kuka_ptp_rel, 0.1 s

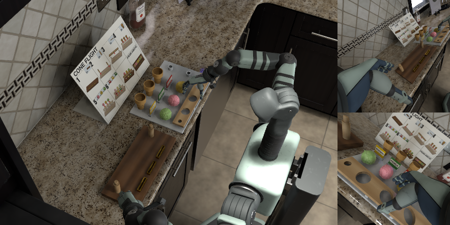R joints 133 86 52 116 53 1 -57, 458 -339 61, -1 28 -96, 100 5 0, 72, tips 13 -3 105, 18 82 106, 3 82 105, -11 82 102. L joints 167 81 56 106 84 -37 -64, 382 330 259, -14 -39 -91, -94 33 0, 81, tips 13 10 103, 18 -89 104, 3 -90 105, -11 -90 102. Torso joints 737. Base. Camera 64 819 1506, 25 -56 -79, -90 -43 2

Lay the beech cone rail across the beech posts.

R: PTP_REL {A1 -0.92, A2 -0.26, A3 -0.72, A4 0.24, A5 -1.52, A6 0.80, A7 -0.04}
R: GRIP(66.8)
R: SET_thumb({thumb_x 0.4, thumb_y -7.4, thumb_z -0.8})
R: SET_index({index_x 0.0, index_y 2.0, index_z -1.0})
